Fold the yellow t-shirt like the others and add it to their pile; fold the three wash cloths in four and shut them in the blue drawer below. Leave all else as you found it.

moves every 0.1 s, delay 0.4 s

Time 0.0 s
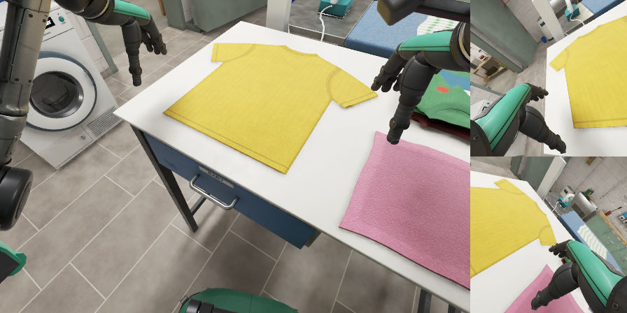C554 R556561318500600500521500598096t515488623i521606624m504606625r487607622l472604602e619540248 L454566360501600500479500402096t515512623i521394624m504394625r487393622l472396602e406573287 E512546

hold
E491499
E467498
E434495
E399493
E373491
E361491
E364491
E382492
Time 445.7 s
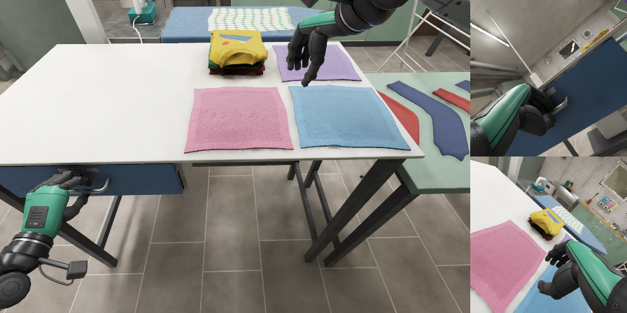C550 R533562361490599506474492596043t515518624i521576625m504575626r487576622l472578610e607539280 L413615320500564577500577436008t515463623i521443624m504439624r488440621l473438609e371540229 E500542

Lt502479490i500507497m500502499
hold
Lt503473486i500510495m500504498
Lt504473485i499510495
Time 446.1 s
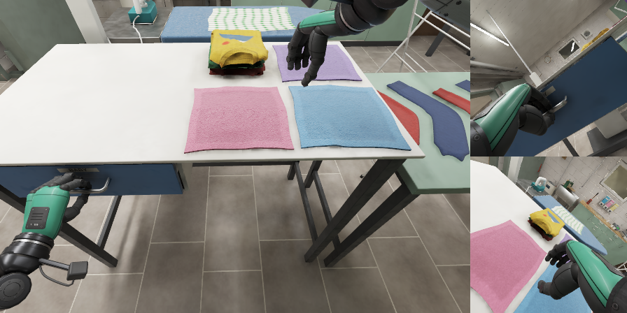C550 R533562360490599506474492596043t515518624i521576625m504575626r487576622l472578610e607539280 L413615320500564577500577436000t516460622i520447623m504443623r488442621l473441609e371540230 E500542

Lt504471485i499513495m500504499r500503500l500502500
hold
Lt504471485i500513494m500504499l500502500
Lt504470484i499514493m500504499r500502500l500502500
hold
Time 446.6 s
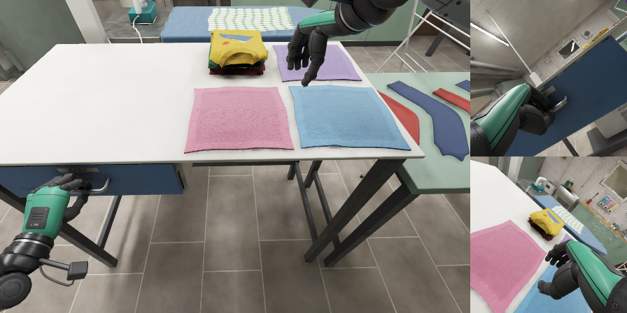C550 R533562360490599506474492596043t515518624i521576625m504575626r487576622l472578610e607539279 L413616320500564576500576436000t516459621i521448622m504446622r488443621l473441609e372540230 E500542

Ll501503499
Lt504470484l501503499
hold
L500495499l500502500
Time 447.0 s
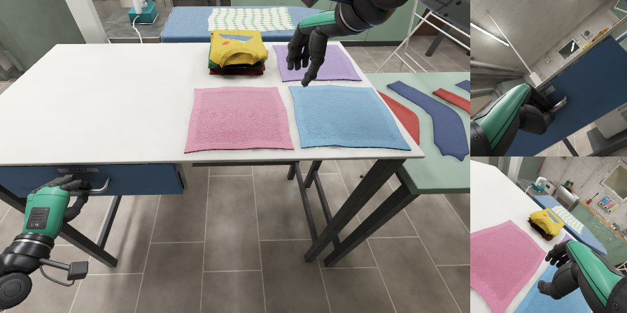C550 R533562360490599506474492596043t515518624i521576625m504575626r487576622l472578610e607539279 L413616320500564576500576436000t516458622i517449623m504448622r488446621l472444610e372540230 E500542

L500495497
L500495496i502513494
L500495495m500501499l500501499
L501495493i503514493
L501495491
L501495489i503513494m501503499l501503499
L501495486m501503498r500505498
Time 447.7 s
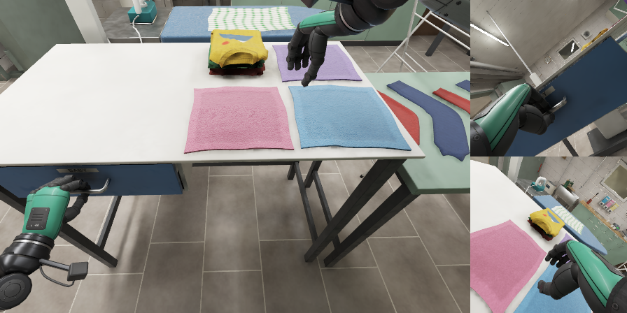C550 R533562360490599506474492596043t515518624i521576625m504575626r487576622l472578610e607539279 L413616320500564577500577436000t515459622i517449623m504449622r488447621l472445610e371540229 E500542

L501495484
L502495481
L502495479
L502495476
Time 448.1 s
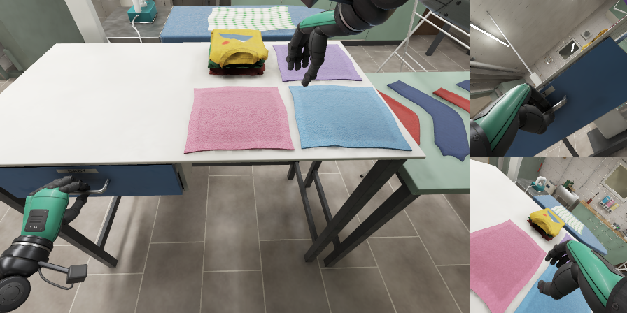C550 R533562360490599506474492596043t515518624i521576625m504575626r487576622l472578610e607539279 L413616319500564577500577436000t516458622i520448623m504448623r488446622l472444609e372540229 E500542

L502495474
L502495472
L502495472
L502495471
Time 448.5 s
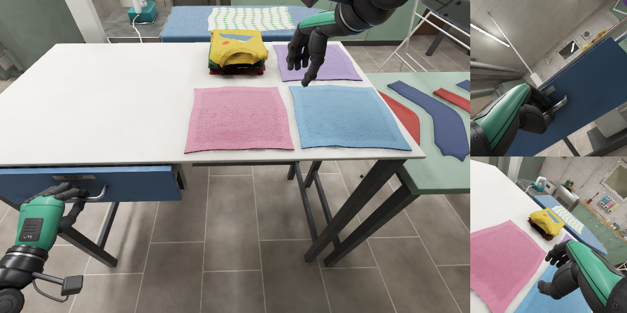C550 R533562360490599506474492596043t515518624i521576625m504575626r487576622l472578610e607539279 L413616313500564577500577436000t516458622i523448624m505448622r487447621l472444609e371538226 E500542

L502495471
L502495472
L502495473
L502495475
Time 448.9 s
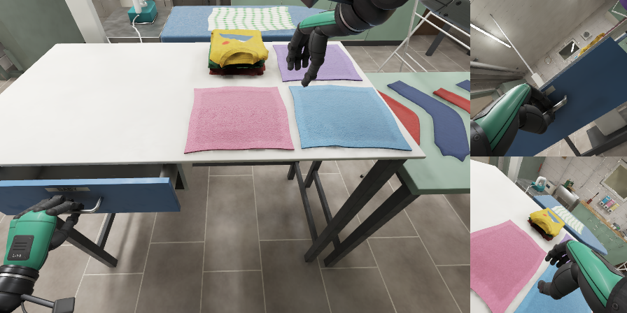C550 R533562360490599506474492596043t515518624i521576625m504575626r487576622l472578610e607539279 L413616306500564577500577436000t516458622i523448624m505448622r487448621l472444609e371537223 E500542

L502495478
L502495481
L502495484
hold
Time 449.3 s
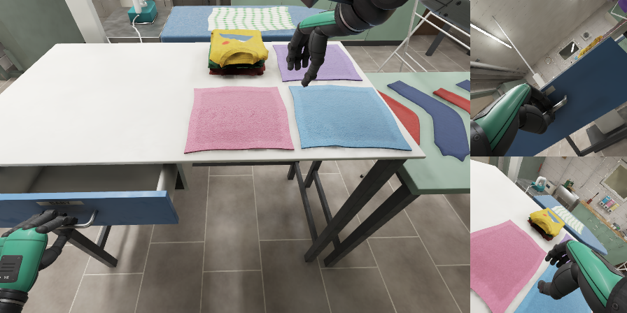C550 R533562360490599506474492596043t515518624i521576625m504575626r487576622l472578610e607539279 L413616298500564577500577436000t516458622i523448624m505448622r487448621l472444609e372535220 E500542

hold
L501495492
hold
hold
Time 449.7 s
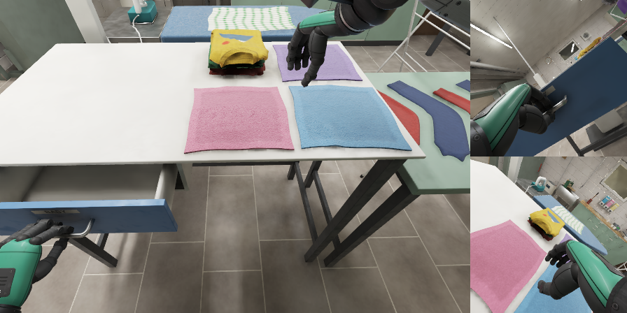C550 R533562360490599506474492596043t515518624i521576625m504575626r487576622l472578610e607539279 L413616294500564577500577436000t516458622i523448624m505448622r487448621l472444609e372534219 E500542

L502495491
L502495490
L502495488
L502495487
L502495487
L501495488
hold
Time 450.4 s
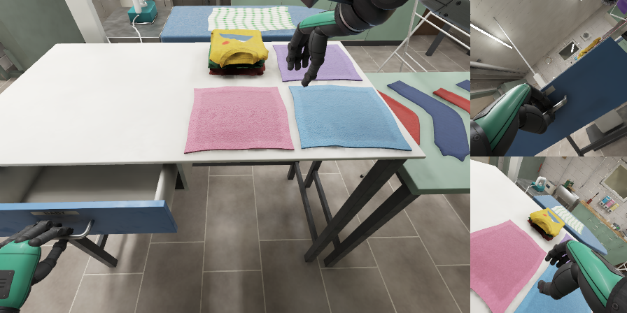C550 R533562360490599506474492596043t515518624i521576625m504575626r487576622l472578610e607539279 L413616293500564577500577436000t516458622i523448624m505448622r487448621l472444609e372534219 E500542

hold
hold
L502495490
L502495487
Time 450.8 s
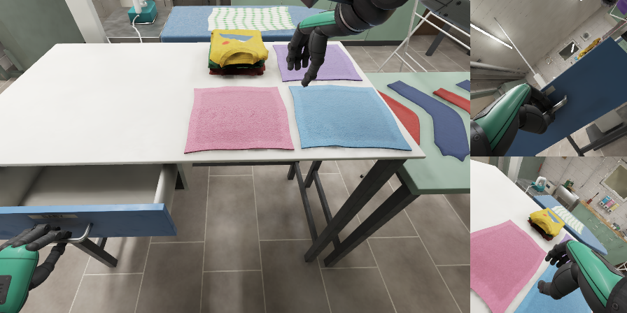C550 R533562360490599506474492596043t515518624i521576625m504575626r487576622l472578610e607539279 L413616291500564577500577436000t516458622i523448624m505448622r487448621l472444609e372533219 E500542

L502495483e500492498
L502495480e500492500
L502495477e500492500
L502495476e501494496
L502495477e501494495
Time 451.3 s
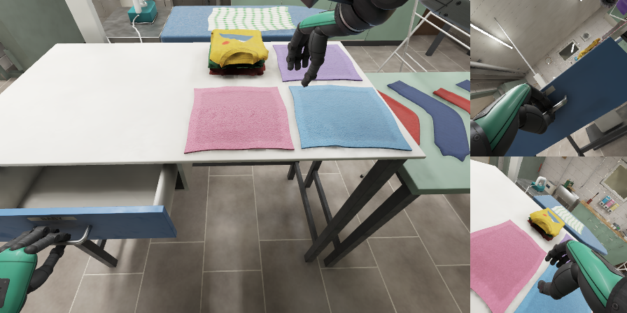C550 R533562360490599506474492596043t515518624i521576625m504575626r487576622l472578610e607539279 L413616290500564577500577436000t516458622i523448624m505448622r487448621l472444609e372533218 E500542

L502495479
L502495481
L502495484
hold
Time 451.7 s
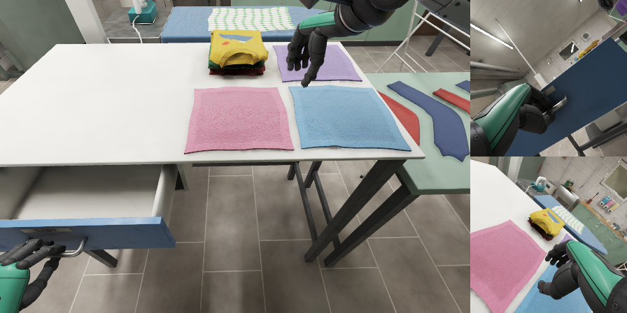C550 R533562360490599506474492596043t515518624i521576625m504575626r487576622l472578610e607539279 L414616284500564577500577436000t516458622i523448624m505448622r487448621l472444609e372532219 E500542

hold
hold
L501495490
L501495487
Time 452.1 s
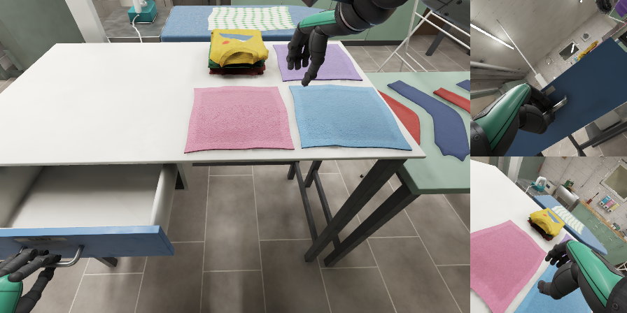C550 R533562360490599506474492596043t515518624i521576625m504575626r487576622l472578610e607539279 L414615280500564577500577436000t516458622i523448624m505448622r487448621l472444609e372531219 E500542

L502495483
L502495481e500495501
L502495478e500496504
L502495477e500496501
L502495477
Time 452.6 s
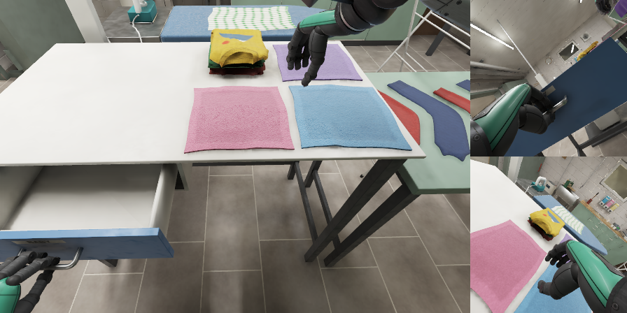C550 R533562360490599506474492596043t515518624i521576625m504575626r487576622l472578610e607539279 L414615278500564577500577436000t516458622i523448624m505448622r487448621l472444609e372531219 E500542

L502495479
L502495482499500500500
L502495485
hold
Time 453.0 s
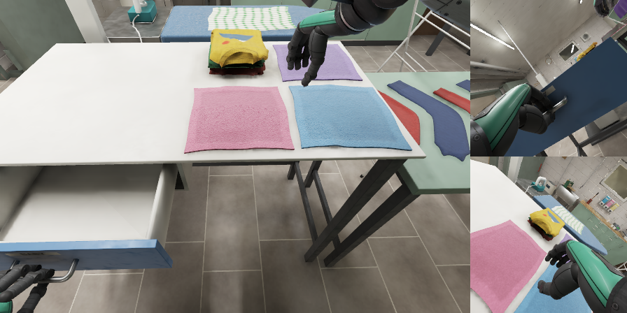C550 R533562360490599506474492596043t515518624i521576625m504575626r487576622l472578610e607539279 L414616273500564577500577436000t516458622i523448624m505448622r487448621l472445609e372531220 E500542

L501495490
hold
hold
L501497495t502477489i498510495m500502499r501503499l500502500
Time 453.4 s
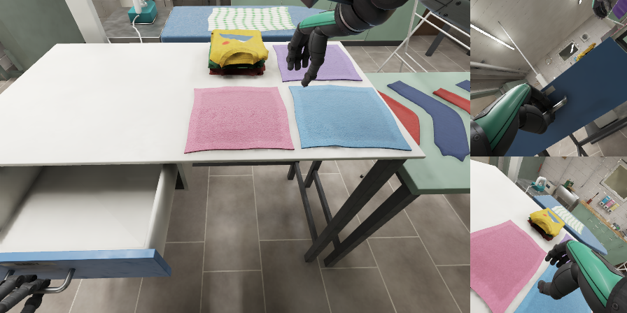C550 R533562360490599506474492596043t515518624i521576625m504575626r487576622l472578610e607539279 L414616269500564577500577436000t516458622i523448624m505448622r487448621l472445609e372531220 E500542

L500498497t501492497i499504499m500501500r500501500l500501500
L500498498t500501500i500499500m500499500r500499500l500499500
Lt500501500i500498500m500498500r500498500l500498500
Lt500501500i500498500m500498500r500497500
Lt500500499i500497500m500497500r500497500l500497500
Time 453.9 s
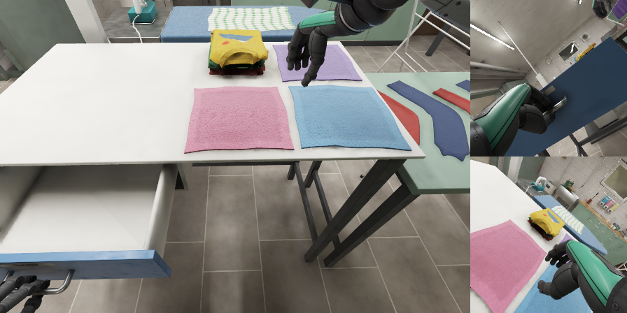C550 R533562360490599506474492596043t515518624i521576625m504575626r487576622l472578610e607539279 L414616270500564577500577436000t516459622i523448623m505448622r488448621l472445609e372531221 E500542

Lt500504499i500494500m500494500r500493500l500494500
Lt499507501i499493501m500493502r500491500l500491500
Lt499507501i499494501m500494502
Lt499506502i499494501m499494502r500494500l500495500
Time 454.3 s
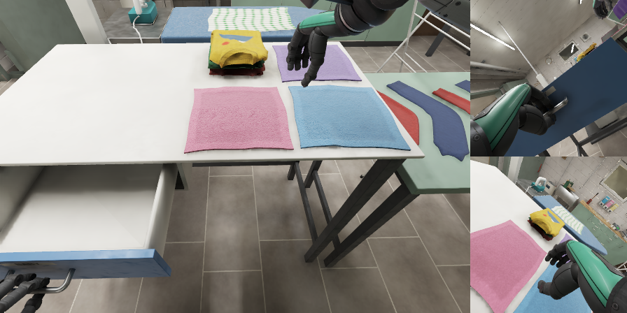C550 R533562361490599506474492596043t515518624i521576625m504575626r487576622l472578610e607539280 L413615270500564577500577436002t517462623i523446624m505446623r487445622l473443609e371531221 E500542

Lt499505501i499495501m499495501r500496500l500496500
hold
Lm500498500
Lt500502500i500498500m500498500r500499500l500499500
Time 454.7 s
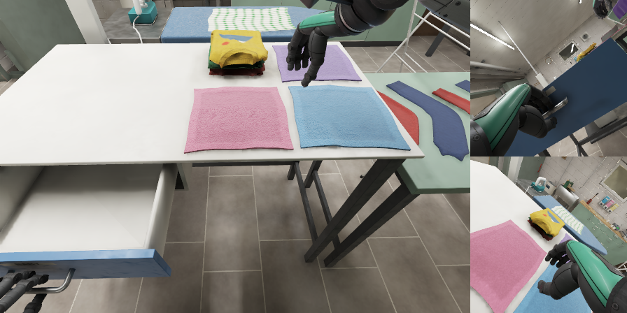C550 R533562361490599506474492596043t515518624i521576625m504575626r487576622l472578610e607539280 L414615270500564576500576436016t516469623i522438625m505438624r487436621l473434609e371531221 E500542

Lt500504500i500496500m500496500r500496500l500497500
Lr500497500
hold
L500499500
L499498497
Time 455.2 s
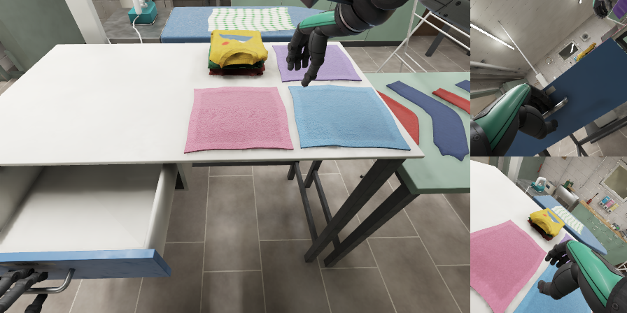C550 R533562361490599506474492596043t515518624i521576625m504575626r487576622l472578610e607539280 L413615269500565576500576435026t515473624i521433625m504433625r487432622l473430609e371531221 E500542

L499496494500499500500
L498493490
L497491488500498500500
L496489489500498500500
L496488492501498500500
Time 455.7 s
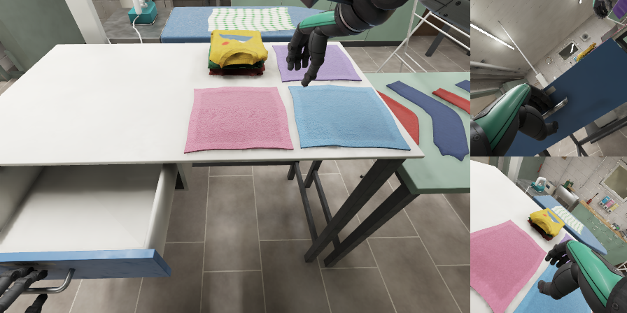C550 R533562361490599506474492596043t515518624i521576625m504575626r487576622l472578610e607539280 L413615269500565576500576435031t515476624i521430626m504430625r487430622l473428609e371531220 E500542

L493488496501498500500
L489487499501497500500
L484484500502497500500
L480482500504496500500
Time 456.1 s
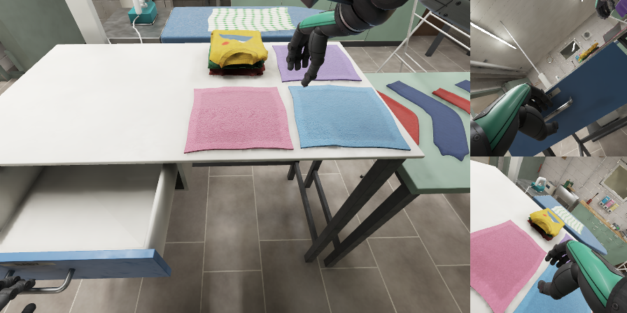C550 R533562361490599506474492596043t515518624i521576625m504575626r487576622l472578610e607539280 L412612265498565576502576435032t515476624i521430626m504430625r487430622l473428609e372527219 E500542

L476481501505496501500
L473481501505496501500
L473480501505496501500
L474480501505496501500
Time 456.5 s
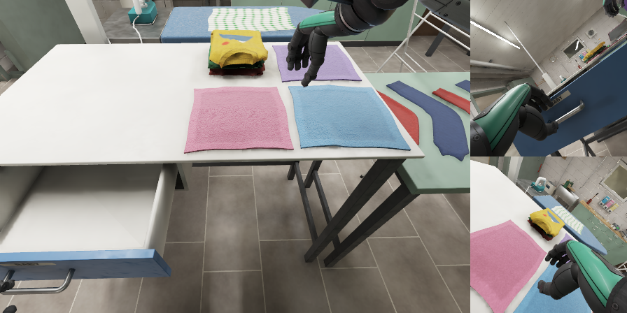C550 R533562361490599506474492596043t515518624i521576625m504575626r487576622l472578610e607539280 L408606264495563577504577437032t515476624i521430626m504430625r487430622l473428609e373521216 E500542

L476481502504496501500e509482490
L479483502504496500500e508484490
L485485503503497500500
L490487504
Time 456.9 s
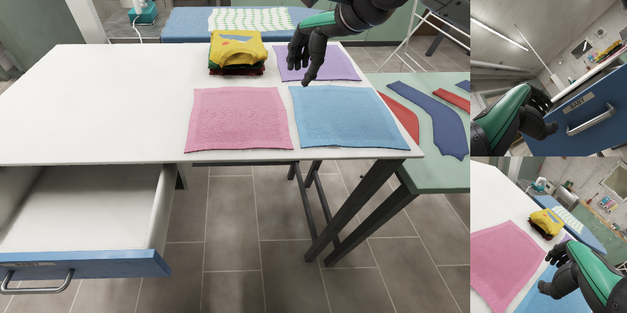C550 R533562361490599506474492596043t515518624i521576625m504575626r487576622l472578610e607539280 L397598264490558581507581442032t515476624i521430626m504430625r487430622l473428609e376512213 E500542

L495489508
L499490513499500500500
L500491521496501500500
L500491529495501499500
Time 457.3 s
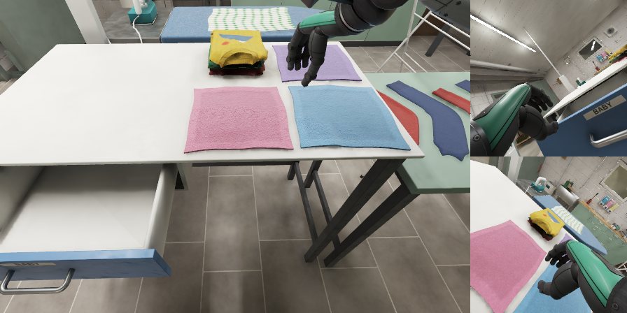C550 R533562361490599506474492596043t515518624i521576625m504575626r487576622l472578610e607539280 L388591265486554583510584447032t515476624i521430626m504430625r487430622l473428609e379505210 E500542

L500492536493502499500
L500492541492502499500
L500492544492502499500
L500493545492502499500
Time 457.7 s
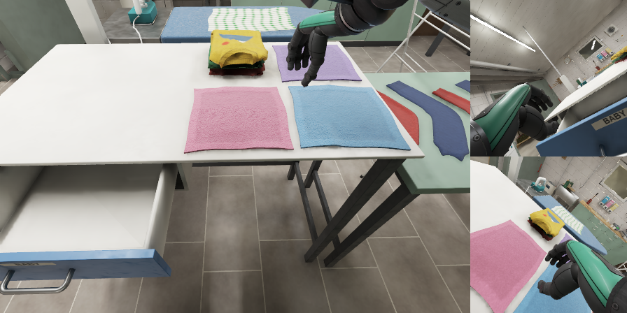C550 R533562361490599506474492596043t515518624i521576625m504575626r487576622l472578610e607539280 L387587271486556582509583445032t515476624i521430626m504430625r487430622l473428609e382500209 E500542

L500493544491503499500
L500493542491503499500
L502493541492502499500
L505494541491502499500
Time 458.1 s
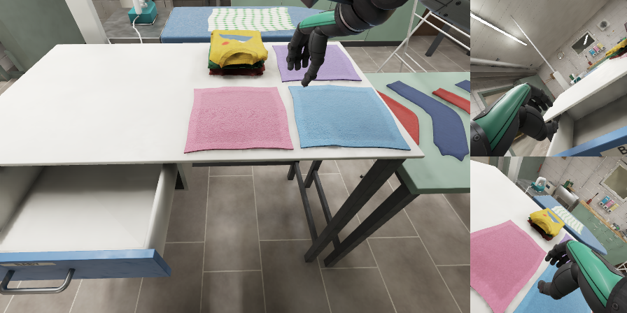C550 R533562361490599506474492596043t515518624i521576625m504575626r487576622l472578610e607539280 L387584287489564576509577437032t515476624i521430626m504430625r487430622l473428609e386494209 E500542

L510494544490503499500e491513502
L514494546489504500500
L518493548489505500500
L521494547489505500500
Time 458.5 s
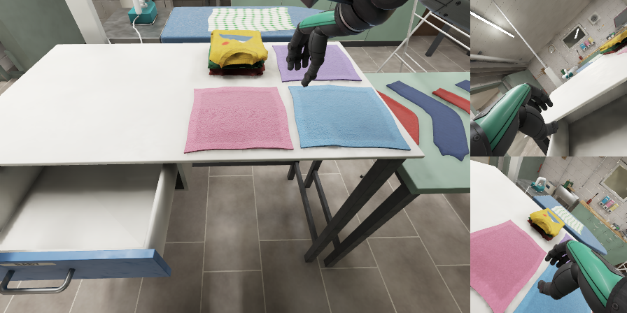C550 R533562361490599506474491596043t515518624i521576625m504575626r487576622l472578610e607539280 L387582304493573568507568427032t515476624i521430626m504430625r487430622l473428609e386493210 E500542

L523494546489505499500e500492545
L523495543490505500500e507485549
L522496538491504500500
L519497532493503500500
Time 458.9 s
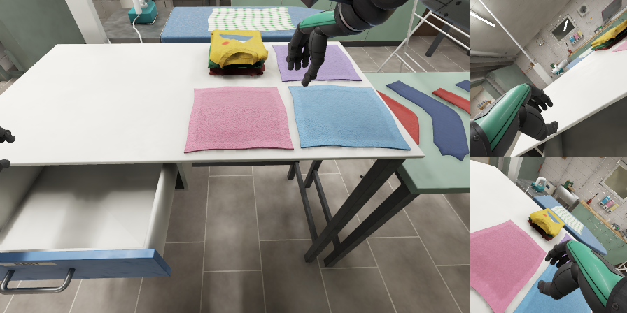C550 R533562361490599506474491596043t515518624i521576625m504575626r487576622l472578610e607539280 L392580323497583556504556417032t515476624i521430626m504430625r487430622l473428609e382497215 E500542

L514497523495503500500
L509498515497502500500
L504499507
hold
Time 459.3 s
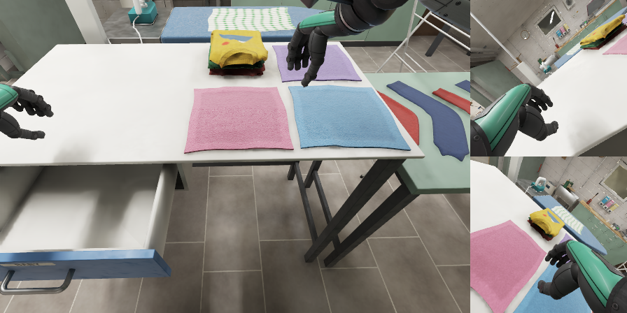C550 R533562361490599506474492596043t515518624i521576625m504575626r487576622l472578610e607539280 L401579339501590543498543410032t515476624i521430626m504430625r487430622l473428609e384492233 E500542

L500500500500500500500
hold
hold
hold
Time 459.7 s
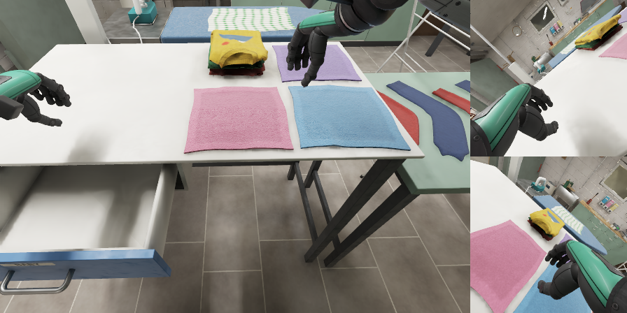C550 R533562361490599506474492596043t515518624i521576625m504575626r487576622l472578610e607539280 L405578346502593537496537407032t515476624i521430626m504430625r487430622l473428609e388489242 E500542

Le495505496
L499499499e490511492
Le488514491
Le488514491
Le489515492
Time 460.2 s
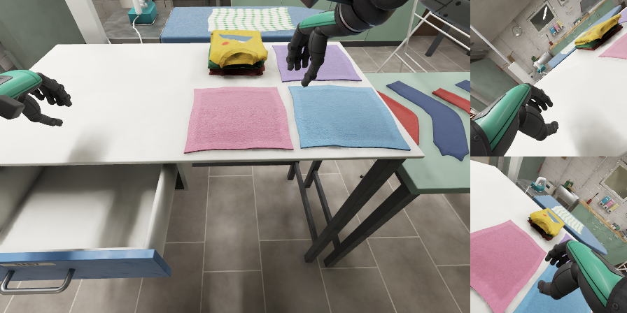C550 R533562361490599506474492596043t515518624i521576625m504575626r487576622l472578610e606539280 L405578346502593537496537407032t515476624i521430626m504430625r487430622l473428609e387490242 E500542

Le489516492
Le489517492
L499500500e489518491
Le489520491
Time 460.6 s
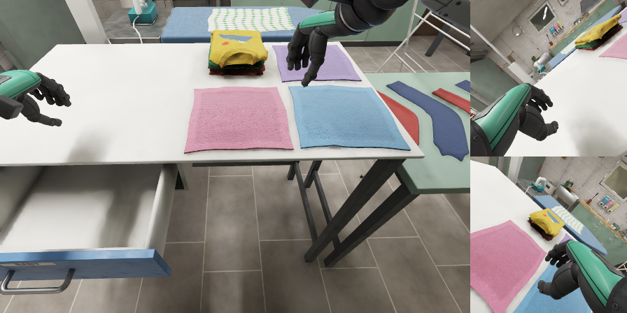C550 R533562361490599506474491596043t515518624i521576625m504575626r487576622l472578610e607539280 L405578346502593537496537407032t515476624i521430626m504430625r487430622l473428609e384494239 E500542

L499500499e489522491
Le489524491
Le489527490
L499500499e490529490
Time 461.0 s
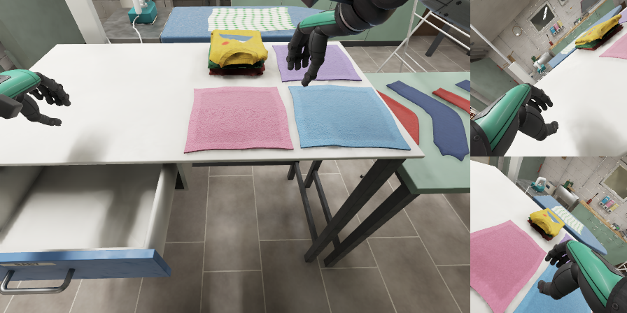C550 R533562360490599506474492596043t515518624i521576625m504575626r487576622l472578610e607539280 L405578346502593537496538407032t515476624i521430626m504430625r487430622l473428609e379501236 E500542

L499500500500499500500e492529493
Le493527493
L500500499e495525494
Le497520496
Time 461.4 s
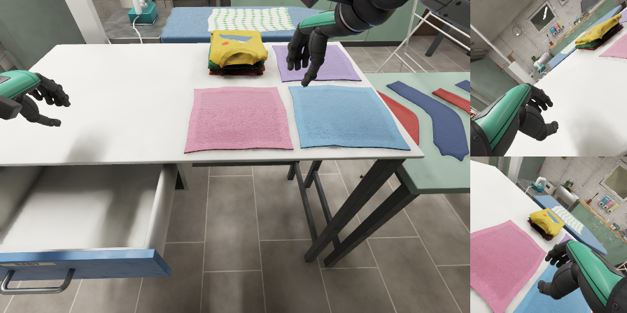C550 R533562361490599506474492596043t515518624i521576625m504575626r487576622l472578610e607539280 L405578346502593538495538407032t515476624i521430626m504430625r487430622l473428609e375511232 E500542

L499500499e498517497
Le498514496
Le499513499
hold
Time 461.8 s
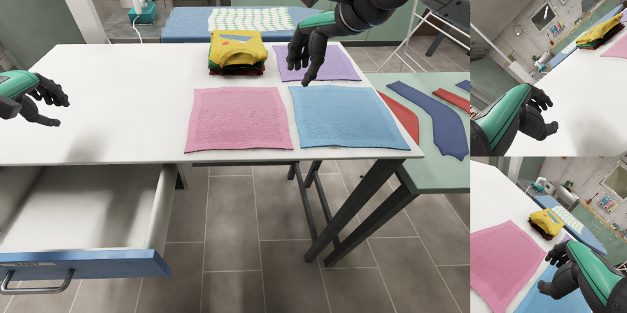C550 R533562360490599506474492596043t515518624i521576625m504575626r487576622l472578610e607539280 L405578346502593538496538407032t515476624i521430626m504430625r487430622l473428609e372522229 E500542

Le499508499
hold
hold
hold
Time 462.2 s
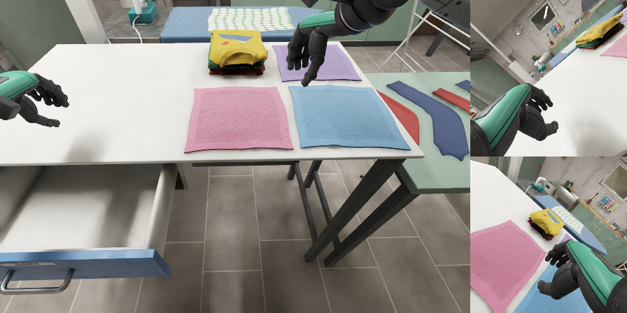C550 R533562361490599506474492596043t515518624i521576625m504575626r487576622l472578610e607539280 L405578346502593538496538407032t515476624i521430626m504430625r487430622l473428609e371528227 E500542

hold
R500500502t500501500 L503500502499500500500
R499501504m500499500r500499500l500499500 L507500505
R498503508499501500500t500505500i499498500m500498500 L514500510498501500500
R497505512t500501500i500498500m500499500r500499500 L520500514497502499500
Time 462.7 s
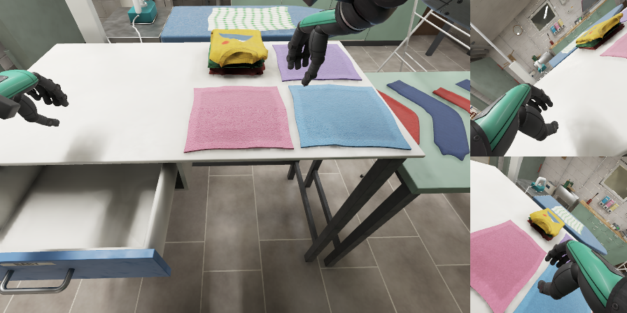C550 R533561360490599506474492596043t515518624i521576625m504575626r487576622l472578610e607539280 L405578346502593538496538407032t515476624i521430626m504430625r487430622l473428609e371530227 E500542

R497505515499501499500t500504500i500498500m500498500l500499500 L526500519496502499500
R496506518499502499500t500499500i501500500m500499500r500499500l500499500 L530500522495502499500
R496507520498502499500i500499500 L535500526495502499500
R495509522498502499500t500499500r500498500l500499500 L538500528494502499500e515521547
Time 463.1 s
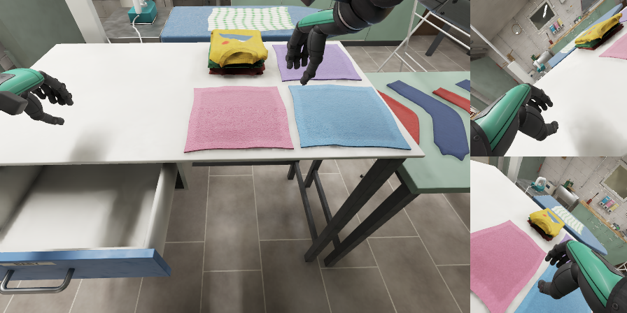C550 R533562362490599506474492596040t515520624i521575625m504574626r487575622l472577610e605539281 L408578348502593536495536407032t515476624i521430626m504430625r487430622l473428609e371532230 E500542

R495509524499502499500 L541501529494502499500e520517550
R494509524499502499500t500501500i500499500m500499500l500499500 L543500530494502499500
R495511524498502500500t500504500i500498500m500498500l500499500 L544501531494502499500
R495511524498503500500t500501500i500499500m500499500r500499500 L543501531493502499500
